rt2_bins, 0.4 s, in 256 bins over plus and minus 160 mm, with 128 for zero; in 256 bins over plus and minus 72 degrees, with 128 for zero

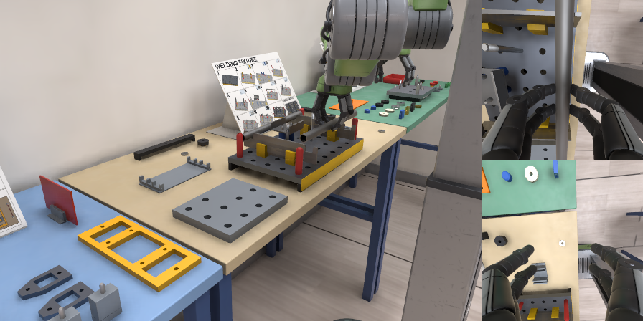R 254 -585 1050, 0 0 -100, -100 6 0, 87, tips 18 -52 147, 18 52 147, -18 52 147, -18 -52 147. L 263 -118 993, 0 0 -100, -100 0 0, 15, tips 18 15 146, 18 -15 146, -18 -15 146, -18 16 145. Base. Camera -209 883 1322, 58 -72 -38, -78 -63 -1

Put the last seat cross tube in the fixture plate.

0 128 128 128 128 128 128 77 128 128 128 128 128 128 128 128 128 128 128 128 128 129 116 126 128 126 254 128 128 128 128 128 128 128 128 128 128 128 128 128 128 128
